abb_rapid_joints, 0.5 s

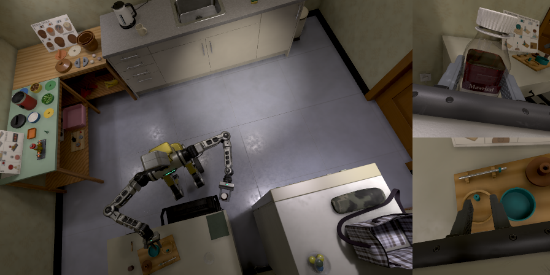R joints 114 68 -105 112 68 -66 -128, 534 -317 138, 67 -4 -74, -6 -100 1, 29. L joints -17 72 12 121 -32 14 -75, 470 265 148, 77 -64 0, -64 -77 0, 55. Torso joints 222. Base. Camera 632 279 1795, -37 5 -93, 46 88 -13
T_ROB_R: MoveAbsJ [113.5,67.7,-104.9,111.8,68.2,-65.6,-127.5], vmax, fine, tool0;
T_ROB_R: g_MoveTo 28.9;
T_ROB_L: MoveAbsJ [-17.3,72.4,11.8,121.1,-32.1,14.0,-74.8], vmax, fine, tool0;
T_ROB_L: g_MoveTo 54.5;
Set_torso [222.1];
Set_base [0.0,0.0,0.0];

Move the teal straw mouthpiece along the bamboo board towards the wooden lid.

T_ROB_R: MoveAbsJ [108.7,64.0,-105.8,107.1,70.7,-60.7,-132.3], vmax, fine, tool0;
T_ROB_L: MoveAbsJ [-17.3,72.4,11.9,121.1,-32.1,14.1,-74.8], vmax, fine, tool0;
T_ROB_L: g_MoveTo 44.5;
